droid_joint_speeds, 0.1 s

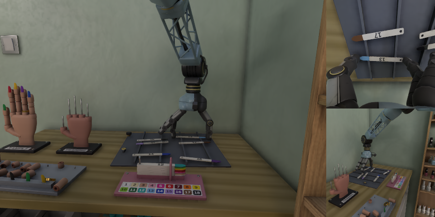R joints 62 70 26 60 -29 56 -108, 623 -658 30, 0 1 -100, 29 96 1, 122, tips 0 -72 178, 30 126 156, 0 74 179, -30 126 156. Torso joints 542. Base. Camera -134 -397 284, 97 -18 -18, -18 -98 0

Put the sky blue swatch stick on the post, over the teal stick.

[0.06, -0.21, 0.01, 0.23, 0.03, -0.01, 0.03, 0.30, 0.000, 0.000, 0.000, 0.000, 0.000, 0.000, 0.000, 0.000, 0.000, 0.000, 0.000, 0.000, 0.001, 0.000, 0.000, 0.00]
